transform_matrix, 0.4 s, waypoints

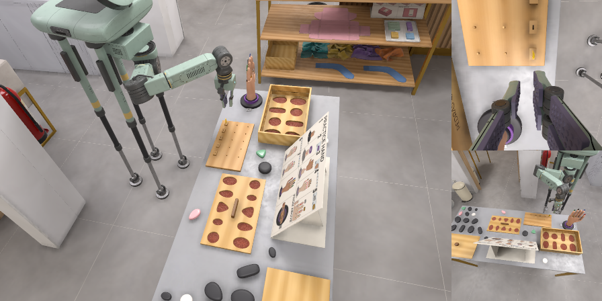R 683 -32 132, 0 1 -100, -98 -19 0, 16. Base. Camera 1274 -1027 1125, -36 55 -75, 89 44 -10
matrix: 0.191 -0.982 -0.003 0.683 -0.982 -0.191 0.007 -0.032 -0.008 0.002 -1.000 0.132; gripper: 0.016
base: 0.000 0.000 0.000

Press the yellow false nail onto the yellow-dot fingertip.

matrix: 0.183 -0.983 0.000 0.678 -0.983 -0.183 -0.001 -0.059 0.001 0.000 -1.000 0.077
base: 0.001 0.000 0.001
